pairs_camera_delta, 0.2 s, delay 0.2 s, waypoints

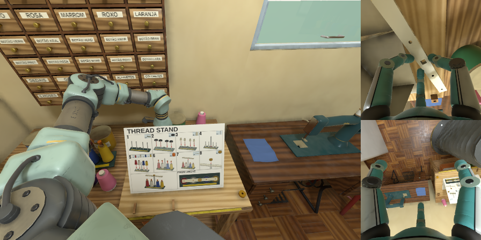R 455 112 68, 0 76 64, -82 -36 43, 142, tips 0 -82 147, 71 41 147, -71 41 147. L -87 95 805, 0 76 65, -41 -60 69, 33, tips 0 26 146, 20 -13 146, -21 -13 145. Base. Camera 1535, 0 -76 -65

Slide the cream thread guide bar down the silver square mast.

R: position x=+0 y=+0 z=+0 middle middle_x=+0 middle_y=+0 middle_z=+0 | L: position x=+0 y=-39 z=-46 rotation rx=-0.3 ry=-0.1 rz=+0.3 grip=-14 thumb thumb_x=+0 thumb_y=-5 thumb_z=-2 index index_x=-2 index_y=+4 index_z=-1 middle middle_x=+2 middle_y=+3 middle_z=-1 | base forward=+0 left=+0 turn_left=+0.0
